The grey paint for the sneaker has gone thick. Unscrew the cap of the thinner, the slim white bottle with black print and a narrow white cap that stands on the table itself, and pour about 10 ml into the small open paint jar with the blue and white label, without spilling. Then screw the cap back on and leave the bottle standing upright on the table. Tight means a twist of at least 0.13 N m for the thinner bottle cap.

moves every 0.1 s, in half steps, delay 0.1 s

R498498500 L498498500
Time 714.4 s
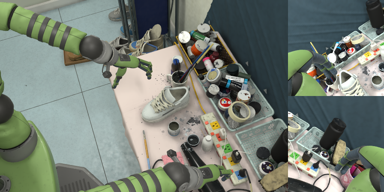C558 R530771331500600500595500531118t515472641i523610644m506610644e426681282 L471758428500600500405500469118t515527641i523390644m506390644e356673439

Li499500500m500502500
Li497500500m499521499
Li495500500m498554481
Li493500500m500568457
Lm502553442
hold
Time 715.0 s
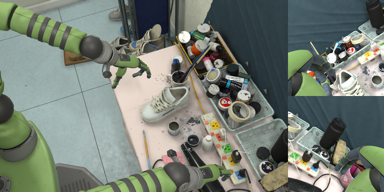C558 R530771331500600500595500531118t515472641i523610644m506610644e426681282 L471758428500600500405500469088t515528641i516390644m505460604e356673439

hold
Lm500501493
Rt500501500 Lt500499501i500501500
R496500501502500498500t500506502i500494500m500494500 L505504497498502502500t500494502i500506500
R493502505507502495500t500511502i500488500m500488500 L517512493495506503500t500488502i500512500
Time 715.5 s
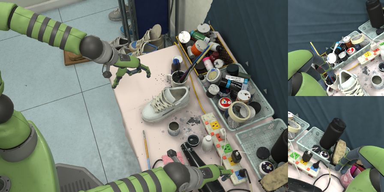C558 R530771331500600500595500532118t515474641i523609644m506609644e426681282 L471758428500600500405500469083t515527641i515391644m507467581e356673439

R488506510513504492500t500511504i500488500m500488500 L537528485491512507500t500488504i500512500
R484510514518504489500t500512501i500488500m500488500 L556542476486516510500t500486501i500512500
R479516517524504488500t500508502i500500501m500501500 L574556467480518511500t500485501i500512500
R477520521529504484500t500508501i500496500m500499500 L589566463474516512500t500486500i500512500
R474522522533504483500t500495498m500497500 L595572460469508507500t500491499i500512500
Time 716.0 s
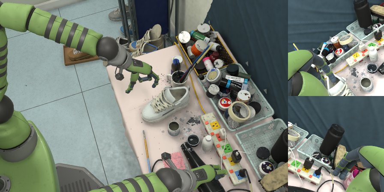C558 R528773335508599514595488528093t515490645i523597645m506598644e423679280 L483767422491599489403489480049t515503647i515412644m507467581e373678441

R472522526535504483500t500496500i500497499m500495500 L593576460464498500500t500499497i500505500
R470522526535504485500t500501498i500496500m500495500 L584572465462488494500i500505500
R468522525537502485500t500507498m500496500 L574564469461480488500t500496498i500503500
R468524525536502487500t500512503i500492500 L561554473464474484500t500496500
R466526523538500490500t500524505i499485499m500492499 L550548475467470481500t500496501i500504500
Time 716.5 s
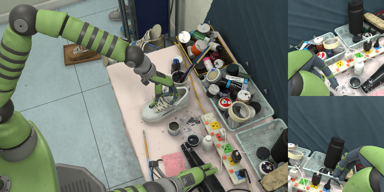C558 R522779343521589542593469519080t515494646i523588644m506590644e421678279 L503783412499592460404487474043t515501645i515420644m506466581e392690445

R466526525538500492500t500499499i500499500m500499500 L542542478469470479500t500496501i500504499m500500496
R465528527539498494500t500505500i500496500m500496500 L538540480469470477500t500499500i500501500m500501500
R465530527539496498500t500489495i501509500m500503500e538522502 L535536481469470475500t500499500i500498500m500500501
R465532529538494502500m500502500 L533536481471470475500
R465530529540494506500i500506500 L531534481472470473500m500500501
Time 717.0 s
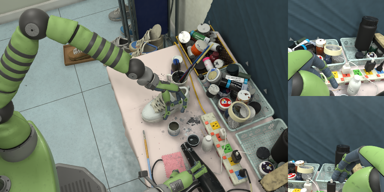C558 R516784349522574563592462512079t515494644i523588644m506589643e427682278 L512791407522580444410494457040t516499645i515421644m506466580e398694443

R465532529539494510500 L531536481474470474500t499499500
R467532527536496514500 L529536480474470472500
R469532528534496517500 L532538479476470470500
R471532528533496521500 L531538481479470468500
R473532530531494523500 L532540479479472466500
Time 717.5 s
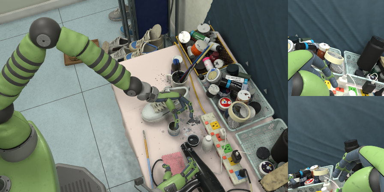C558 R509790356513556582595470505081t515494644i523590644m506590644e437689278 L521798402550561438421502438040t515498645i515421644m506466580e407699436

R475532529531496523500 L534542477481472467500
R476530527529496525500 L536546475483472465500
R476528525527498520500 L539548474486476472500
R479526521524498514500 L542552474489484480500e562578465
R481522515521498507500 L538546478494492489500
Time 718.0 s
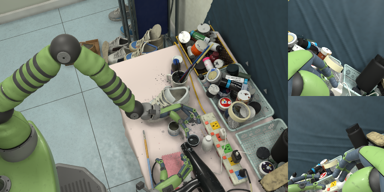C558 R503796362503539592599485503081t515494644i523590644m506590644e446698278 L531807397572540443435509424040t515498645i515421644m506466580e421714429

R484516512518498503500 L529538484
R487510508 L516522490
R491504505 L507510497
R496500501502500500500
hold
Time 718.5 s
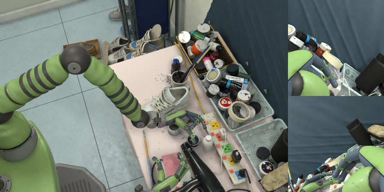C558 R501798364502532595599486503081t515494644i523590644m506590644e451702278 L535812395573538444436510423040t515498645i515421644m506466580e426720426

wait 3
R498496502 L496496501
L496494501
hold
R496498501
hold
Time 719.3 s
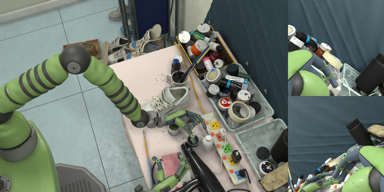C558 R501798364502531595599486503081t515494644i523590644m506590644e451702278 L535812395573538444436510423040t515498645i515421644m506466580e425720426

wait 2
L504502501t500495501i500505500
L510506498
L521512495i500505500
L530516492t499496500i500505500
L536518491t499496500i500505500
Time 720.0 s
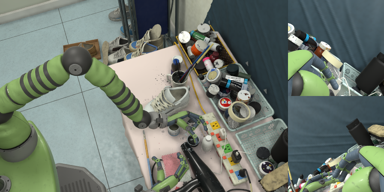C558 R501798364502531595599486503081t515494644i523590644m506590644e451702278 L539814394573538444436510424033t516494646i515426644m506466580e427723426

L536520489t499496500i500505500
L530516488t499495500i500505500
L520510489t499495500i500505500
L511504492t499495500i500505500
L507502495t499495500i500505500
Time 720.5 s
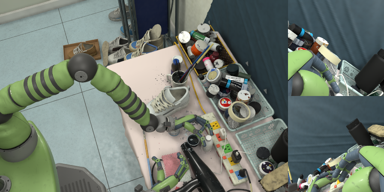C558 R501798364502531595599486503081t515494644i523590644m506590644e451702278 L545818392573538444436510424024t516489646i515434644m506465580e430728423

Lt499495500i500505500
L500498498t499495500i500505500
Lt499495500i500505500
L496500497t499495500i500505500
Lt499495500i499500500
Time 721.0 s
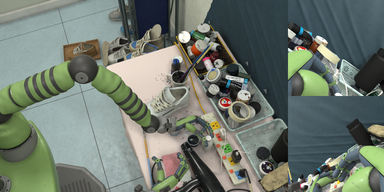C558 R501798364502531595599486503081t515494644i523590644m506590644e451702278 L545818391573538444436510423016t516484647i515441644m506465580e431729423

L496498497500500498500t498495500i500506498
L496490499501504492500t499482501i502518493m500501497
L496480499504510486500t500469499i504529486m500500496
L498462502505520481500t501465498i504530485
L498444502505528481500t501467497i501531484m501500496
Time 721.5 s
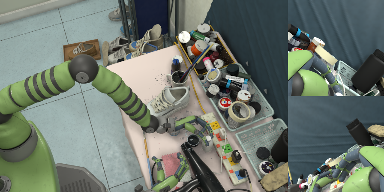C558 R501798364502531595599486503081t515494644i523590644m506590644e451702278 L545814391572534439432517429008t515476648i519443644m506464578e430730425

L499428504503538482500i496532483m501500496e484488552
L497422506500544488500t503470497e479484559
L493422509499548492500m500500496
L486430510501548496500
L476440512500548498500
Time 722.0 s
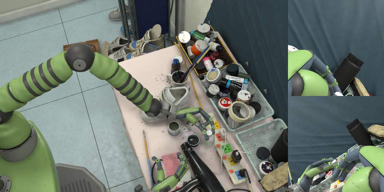C558 R501798364502531595599486503081t515494644i523590644m506590644e451702278 L544800390554529421416523451007t516475648i517442644m506464576e426726437

L466454511500548500500i502532483m500500496
L455466513500548500500
L448478512500548500500
L439488513500550500500t503471496m501500496
L436496510500550502500
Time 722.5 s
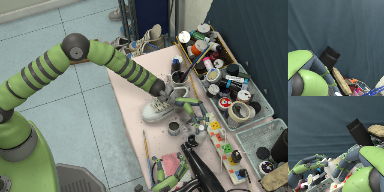C558 R501798364502531595599486503081t515494644i523590644m506590644e451702278 L533793392523530407404523483008t516475648i515442644m506464573e422726447

L431500512500550502500
R498498502 L430502509500548502500i504532484m500500496
R499500508500496500500 L430500509500548500500
R498502516500492500500 L430500509500548500500
R500506528500486500500 L432500510500550500500
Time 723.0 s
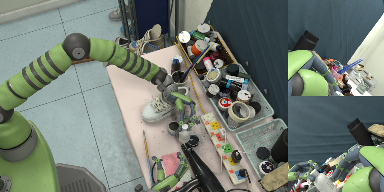C558 R501798365500531595599486505081t515494644i523590644m506590644e451703278 L516793394489530405404523518008t518475647i517441645m506463570e423730448

R500508538500480500500 L432500508500550500500t500472498i502533483m500500497
R499510548500476500500 L432500508500548500500
R500510553500472498500 L434500506500548500500
R499512557500472500500 L439498505500544500500
R500512555500472500500 L447500504500538500500
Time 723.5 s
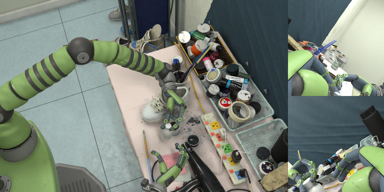C558 R500801377481531593596486524081t515494644i523590644m506590644e456708282 L499794396454530416418522553007t517474648i513442644m506463568e426735447

R500512555500474500500 L459498502498530500500
R498510550500476500500 L469498501498522500500
R500508540500480500500
R498506528500486500500
R498502516500492498500 Lt499472496i506533483m501501498
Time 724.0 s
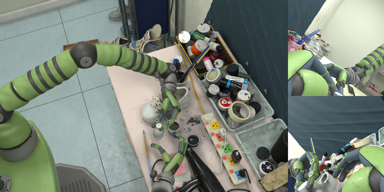C558 R500803385467531589591487538081t515494644i523590644m506590644e460713286 L494794397444530422425523562007t517474648i513441644m506463568e427738446

L496498499
hold
R498498500500500500500
hold
hold
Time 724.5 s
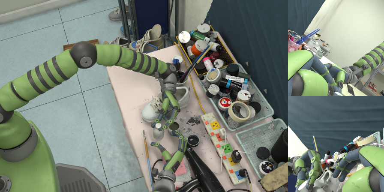C558 R499804386466531589591486540081t515494644i523590644m506590644e461714287 L494794397444530422425523562008t517475647i515441644m507463568e427738446

hold
hold
hold
L498498498
Lt499472497
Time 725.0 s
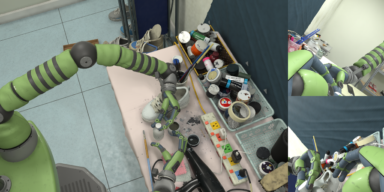C558 R499804386466531589591486540081t515494644i523590644m506590644e461714287 L494794397444530422425523562008t517475647i515441644m507463568e427738446

hold
hold
hold
R499500508500492500500t500505501i500495500m500495500 L500498502
R501502516500486500500 L501500504498500498500
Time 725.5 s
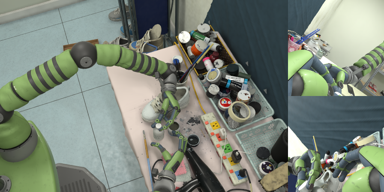C558 R499804386465531588590486540079t515495644i523589644m506589644e461714287 L494794397444530422425523562008t516475647i515441644m507463568e427738446

R500506528500474500500t500505501i500495500m500495500 L505502507
R496508538500468500500t500505501i500495500m500495500 L505502505
R489512543500462500500t500505501i500495500m500495500 L504500503498500500500
R481514542500460500500t500505501i500495500m500495500
R472516534500460500500t500504500i500495500m500495500
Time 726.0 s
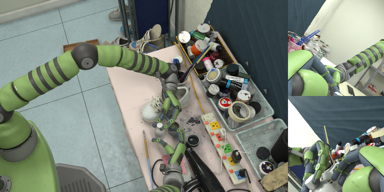C558 R497806394443531576576486563062t515503646i523580644m506580644e465721294 L495795398444529422425524562008t516475647i515441644m507463568e428740446

R467514529500460500500t500504500i500495500m500495500
R471512520500460500500t500504500i500495500m500495500 Lt498472497
R476510514500460500500t499505500i500495500m500495500
R483508505500460500500t499505500i500495500m500495500
R490504502500460500500t499505500i500495500m500495500
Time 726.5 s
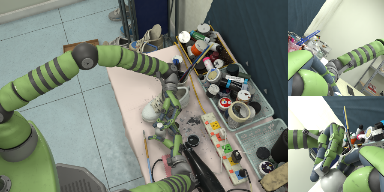C558 R490809396423531555554486583045t515512646i523572644m506572644e469729304 L495794398445529422425524562008t516475647i515441644m507463568e428740446

R494502499500460500500t500505500i500495500m500495500
R499500496500460500500t500505500i500495500m500495500
R499498496500466500500t500501500i500495500m500495500 L498496500506500501500
R499498494500474500500t500499500i500501500m500495500 L498496500512500504500
R497498493500484500500i500501500m500495500 L496494497517500505500
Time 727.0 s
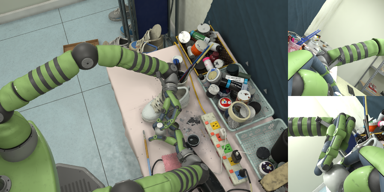C558 R490809395411531534531486594037t515515646i523569644m506565644e471738312 L495794398444531423425521563008t515475647i515441644m507463568e428739445

R497500495t500502500i500498500m501500500 L496494497519500507500
Rt500515501i499489497m500497498 L498494498519500507500
Rt501528500i498482495m500493496 L498494500517500507500
R496498497500508498500t502536498i498478492m499488495 L496496499512494504500
R496498499500518498500m499488495 L494496501506484501500
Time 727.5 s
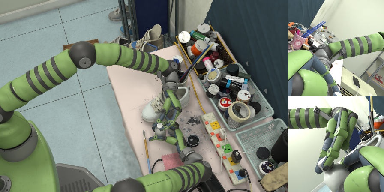C558 R489810394411531534531486594023t514526648i523566642m506563643e471739313 L495794397444537426423510563008t514475647i515441645m506463568e427733443

R494498499500530500500t503529497i498478493m499487495 L491496503502472500500
R494498501500538500500i497479494 L491496505500462500500
R492498501500544500500i497481495 L489498504500456500500t502472497i504532483
R492498501500546498500 L489498504500454500500
R492498501500548498500 L489496504502452500500
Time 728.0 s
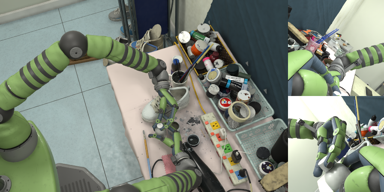C558 R489809396422531555553486583017t513530648i523565642m506560642e469729305 L495794397464537414410511543006t513473647i516441645m506463567e419720447

R494500501500548500500 L489496504502452500500t503474497
R494500501500548500500t504523496m500492497 L489496504502452500500
R494500501500548500500 L489498504500452500500
R494498501500548498500 L489498504500452500500
R494498501500548498500 L489498504502452500500
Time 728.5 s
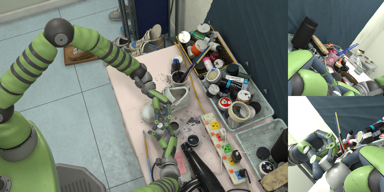C558 R489809399445531577578487561018t515529648i523566642m506558642e466722296 L494794396495537407401510510005t515472647i515442644m507463567e409709451

R494498501502548498500m500494498 L489498504502452500500
R494498501502548500500 L490500502502452500500
R496498501502548498500 L490500502500452500500
R495498503500548498500 L490500502502452502500t502474498i504532484
R495498503500548498500 L490500500502452502500
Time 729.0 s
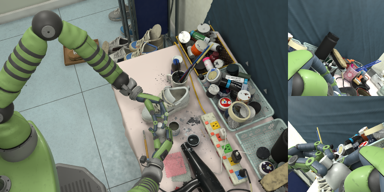C558 R490809401477531592595487528017t515529648i523566642m506557642e464718295 L494793396530537412405510472006t516473648i514442644m507463567e402701451

R495498503500548498500 L490500498502452502500
R498498502500548498500 L490502498500452500500
R500498502500548498500i498481495m500496498 L490502498500452500500
R499498504500548498500 L490502496502452502500i506533483
R499498504500546498500 L491502495502452502500
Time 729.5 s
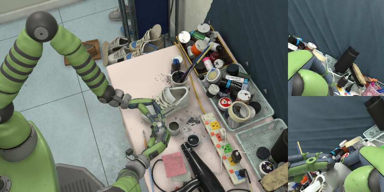C558 R492809402511531594599486493017t514530648i523565642m506557641e463717303 L495793396558537428420510441004t517471648i515442644m507464567e401696442

R499498504500546500500i498480495m500497500 L491500495502454502500
R499498504500544500500 L491500495500454500500t499476496
R499498504500538500500 L493500495500462500500
R500498502502530500500 L492500497500470500500
R500498500502518500500 L494500499500482502500
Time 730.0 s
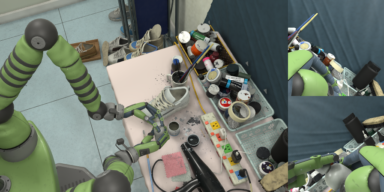C558 R493810403535532588594486468017t512530648i524565642m506558643e462719314 L495794396575537446438510422002t517470648i517444644m507463567e404694431

Rt508524497i497480494m500495498 L496500499500490500500
Li502530484
hold
hold
L497500504500500500500t499483498i500524488
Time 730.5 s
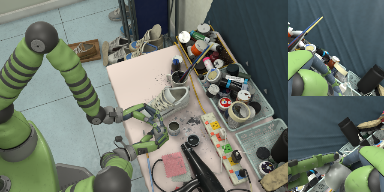C558 R493810403539531587592485464016t513530648i524564642m506558642e463720316 L495794395577538449442510419001t517470648i518444644m507463567e404694429

Rt508524497 Lt499494500i499508497
Lt500501500i501500500m500500499
L496500501t500501500i502499500m500500499
Lt499501500i501500499m500500499
R498496498500498502500 L500498502500502500500t498501500i500500499m501500500
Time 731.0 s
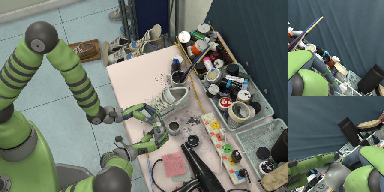C558 R493810403539531587592486464015t515531648i524564642m506557642e463720316 L494794396577538449442510419007t519473648i518440645m507463567e404694429

R498496498500492502500 L502498502500508500500t498506500i500496499m500501502
R498498498500484500500t507524496i496481495m500497499 L503496505500516500500t497513499i499491499
R499498496502472500500i497482496 L503496507498528500500t495515498i498491498m500502505
R497498493502462500500 L505496507498538498500t496510498m500504507e489506547
R497496491500456500500 L505498507500544500500t498503499i499499500m500502509
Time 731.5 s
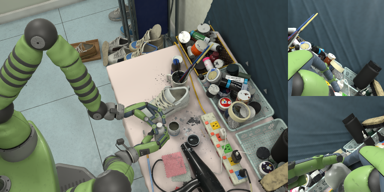C558 R493809403527531591596486477016t518530648i523566643m506557642e463719310 L495794396569538439431510428025t516488646i516430643m507466571e403694435

R495498491500454500500t503524496m500499500 L505498507500546500500t499499500i499502501m500500506
R497498491500454500500 L505496507500546500500m500499505
R497498491500454500500e501498452 L507496507500546500500m500499504
R499498492500454500500 L507496505500546500500m500500503
R499498492500454500500 L505498505500546500500m500500503
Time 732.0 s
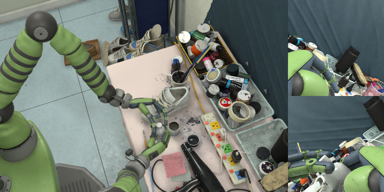C558 R491809402495531595598486510016t517530648i523566643m506558643e463717299 L495793396545538419411510455023t516487646i515432644m506465576e400698447

R500500490498454500500 L505498505500546500500
R502498490500454500500 L505498505500546500500t498499500
R501498492500454500500t502524496 L508498503500546500500
R501498492500454500500 L508500503500548500500t498498500m500500503
R501498492500454498500 L506500501500548500500
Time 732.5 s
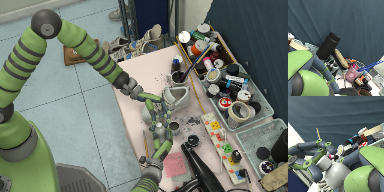C558 R490809400463531588589486543017t515530648i523566643m506558643e465721292 L496793396515538409401510488024t516487646i515432644m506465577e402705454

R501498492500454498500 L506500501500546500500
R503498492500454498500 L506500501500546500500
R503500494498454500500 L506498499500546500500t498498500
R503498494498454500500 L505498497500546500500
R501498496500454500500 L505498497500546500500t499499500
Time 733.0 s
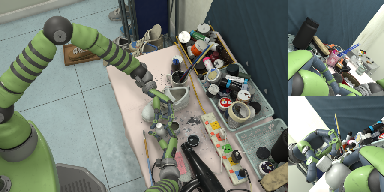C558 R489809397436531570570486570017t515530648i524566643m506558643e468726295 L496793397483538409403510523023t515486646i515432644m506465578e411714453

R503498494500454500500 L505500497500546500500t499500500
R503498496500454500500 L507500497500546500500
R505498495500454498500 L507498495498546500500
R503498496500456498500 L505498495498544500500
R503500496500462500500 L503498494500538500500
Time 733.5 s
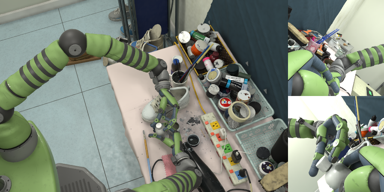C558 R489809395416531544542486590017t515530648i524566643m506558643e470735306 L496793396453538420416510554023t515487646i515432644m506465578e422727447

R502498498500472500500i497481495m500499500 L501498496500530500500
R500498498500484500500 L500498498500518500500
hold
L498498500
hold
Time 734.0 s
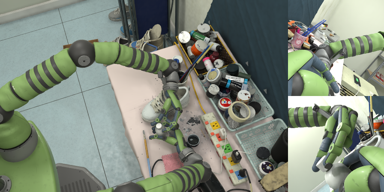C558 R489810394411531533530486594017t515530648i523566643m506558643e471740311 L495794397442538427425510565023t515487646i515432644m506465578e426734444

hold
hold
hold
hold
R498498498
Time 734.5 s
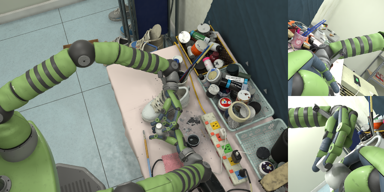C558 R489809394411531533530486594017t515530648i523566643m506558643e471740311 L495794397442538427425510565023t515487646i515432644m506465578e426734444

hold
hold
R496496499499498508500 Lt500495500i500505500m501502503
R492494501497498518500
R490494502496500524500 Lt499495500i500505500
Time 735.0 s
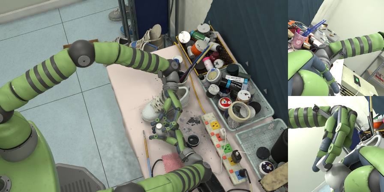C558 R489809394409528532530488595017t515530648i523566643m506558643e472741311 L495794397442538427425510565019t516484647i515436644m506465579e426734444

R490494502496500524500 Lt499495500i500506500m500501502
R492496501498500516500 Lt498500500i500505500
Li500506500
Li500506500
Rt505525496i498482496 Li500501499
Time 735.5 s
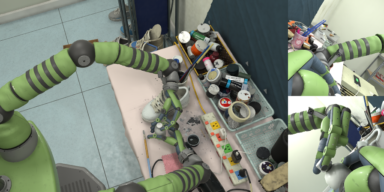C558 R488808394407518532531493595017t514530648i523566643m506559643e472743311 L496793397443538427425510565016t516484647i515442645m506466579e426734444

Lt499486501i501511495m500501500
R498496500500502500500 Lt500472500i503522489m500501496
R498496500500508500500 L494498499500492500500t501462498i504530485m500500496
R496498501500516500500 L492498501500482500500i504530484m501500496
R493498503500528500500 L490500502500470500500i504532484m501500496
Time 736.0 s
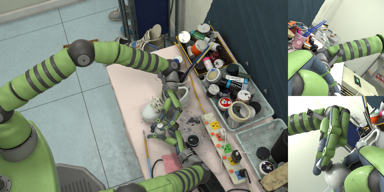C558 R488808395409517537537493593017t514531648i524567643m507559644e472741310 L495793396447537424421510560006t516475648i514443643m506465576e425731445

R491498503500538500500 L487500504500462500500t501472496i505533483
R493498503498546500500 L488500502502456500500i506532484m500500496
R493496505498548498500 L488500502502452500500
R493496505498548498500 L488500502502452500500
R495496505500548498500e490468446 L488500502500452500500i506533483m500500496
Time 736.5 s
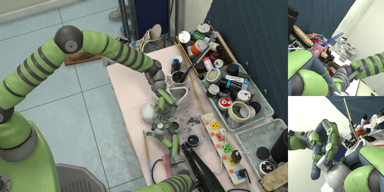C558 R487808397424517563563493578018t514530648i524567643m507559644e470731300 L495793396472537412407510534007t516474647i513442644m506464574e415718451

R495496505500548500500 L488500500502454500500
R497498506500548500500 L490500500502452500500
R495498505498546498500 L490498498502452500500m501500496
R495498505498546498500 L490498500500452500500
R495496505500546498500 L488498498500454500500
